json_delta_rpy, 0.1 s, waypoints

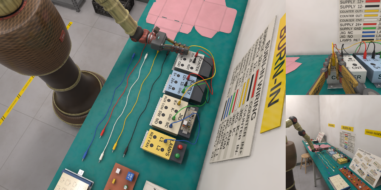R 829 29 79, 96 -27 -3, -27 -96 2, 10. Base. Camera 711 -588 895, -8 38 -92, 99 11 -5

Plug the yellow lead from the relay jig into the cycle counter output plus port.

{"arm": {"position": {"x": 0.0, "y": 0.8, "z": -1.5}, "rotation": {"roll": 0.2, "pitch": 0.2, "yaw": 0.1}, "grip": 0.14}}
